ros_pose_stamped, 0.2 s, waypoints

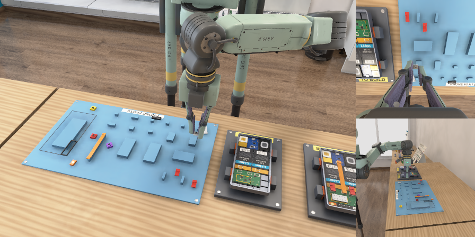R 570 63 930, -1 -1 -100, 1 -100 1, 12. Camera 1108 159 1433, -73 -20 -66, -26 97 0
pose: {position: {x: 0.5700, y: 0.0627, z: 0.9303}, orientation: {x: 1.000, y: 0.006, z: -0.004, w: 0.005}}
gripper: {position: 0.0115}

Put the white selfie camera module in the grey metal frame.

pose: {position: {x: 0.6028, y: 0.1093, z: 0.9293}, orientation: {x: 1.000, y: 0.004, z: -0.003, w: 0.001}}
gripper: {position: 0.0098}
